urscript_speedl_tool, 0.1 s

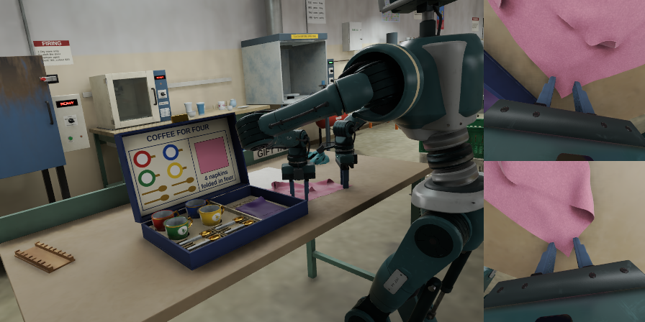R 346 436 1263, -1 100 1, 9 -1 100, 34. L 161 436 1156, 0 100 0, 99 0 -14, 34. Base. Camera 449, -2 24 97, 100 10 0

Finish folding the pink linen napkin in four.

speedl(in_tool([0.003, -0.003, 0.000, 0.00, 0.00, 0.00]), a=5) # right
rq_move(176) # right
speedl(in_tool([0.000, 0.000, 0.000, 0.00, 0.00, 0.00]), a=5) # left
rq_move(176) # left
set_base([0.000, 0.000, 0.00])
